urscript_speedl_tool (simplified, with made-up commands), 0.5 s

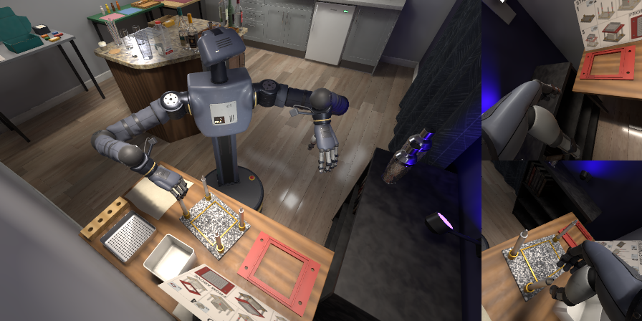R -269 718 476, 0 100 0, 98 0 -20, 36, tips 15 21 124, 21 72 126, 4 72 125, -13 73 122, -28 75 109. L 274 634 557, 0 100 0, -19 0 98, 96, tips 15 12 123, 21 -106 124, 4 -106 125, -12 -107 122, -28 -104 102. Base. Camera 950, -2 75 66, 100 2 0

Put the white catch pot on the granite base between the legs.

right: speedl(in_tool([-0.066, -0.015, 0.000, -0.08, 0.00, 0.04]), a=5)
right: rq_move(191)
right: set_thumb([0.002, 0.011, 0.000])
right: set_index([0.000, -0.014, 0.000])
right: set_middle([0.000, -0.012, 0.000])
right: set_ring([0.000, -0.012, 0.000])
right: set_little([0.000, -0.013, -0.001])
left: speedl(in_tool([0.032, -0.001, 0.018, 0.02, 0.00, 0.19]), a=5)
left: rq_move(0)
left: set_thumb([0.000, 0.000, 0.000])
left: set_index([0.000, 0.000, 0.000])
left: set_middle([0.000, 0.000, 0.000])
left: set_ring([0.000, 0.000, 0.000])
left: set_little([0.000, 0.000, 0.000])
set_base([0.000, 0.000, 0.000])
